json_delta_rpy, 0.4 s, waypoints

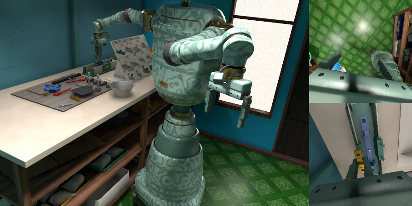R 91 -806 116, 1 1 -100, -39 92 0, 17. L 410 554 269, 0 0 -100, 0 -100 0, 110. Base. Camera 1044 972 603, -60 -70 -39, -77 63 7

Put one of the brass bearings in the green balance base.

{"right": {"position": {"x": 0.4, "y": 0.2, "z": -10.5}, "grip": 0.00}, "left": {"position": {"x": 0.0, "y": 0.2, "z": -0.1}}}
